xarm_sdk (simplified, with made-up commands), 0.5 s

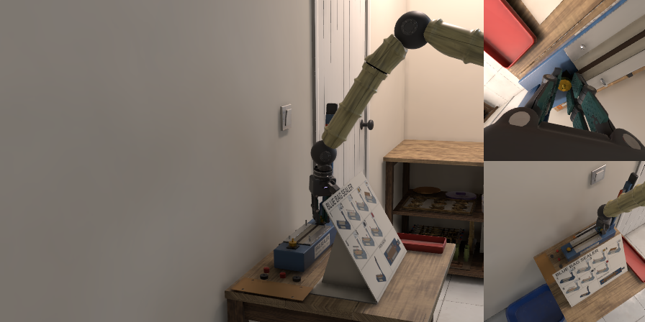R 625 -778 95, -1 -14 -99, 99 -10 0, 21. Base. Camera 1432 1053 691, -27 -94 -19, -96 28 -3
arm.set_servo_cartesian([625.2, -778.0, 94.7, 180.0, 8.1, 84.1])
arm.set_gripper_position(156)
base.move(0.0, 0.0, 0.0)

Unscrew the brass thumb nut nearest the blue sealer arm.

arm.set_servo_cartesian([624.2, -780.1, 94.4, 180.3, 7.8, 88.1])
arm.set_gripper_position(241)
